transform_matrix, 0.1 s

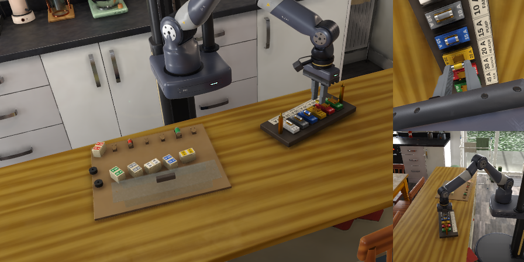R 523 336 88, 0 0 -100, -96 -26 0, 23. Base. Camera 1523 -341 823, -79 20 -58, 30 95 -9
matrix: 0.265 -0.964 0.004 0.523 -0.964 -0.265 -0.004 0.336 0.005 -0.003 -1.000 0.088; gripper: 0.023
base: 0.000 0.000 0.000

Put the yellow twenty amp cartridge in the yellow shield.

matrix: 0.265 -0.964 0.004 0.523 -0.964 -0.265 -0.004 0.334 0.005 -0.002 -1.000 0.088; gripper: 0.000
